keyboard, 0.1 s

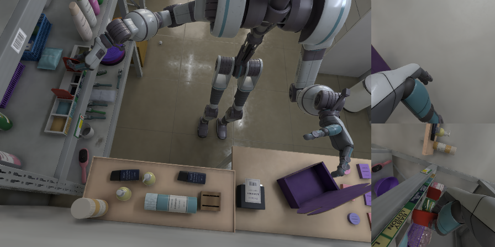R -465 838 620, -96 28 4, -4 -1 -100, 0, tips 21 49 153, 30 67 154, 7 67 154. L 494 669 165, -81 -15 -57, -58 -4 82, 119, tips 21 13 152, 30 -130 154, 6 -130 154. Base. Camera 1045, 5 93 36, 100 -6 0

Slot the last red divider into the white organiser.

R> a1 f2 w1 l1
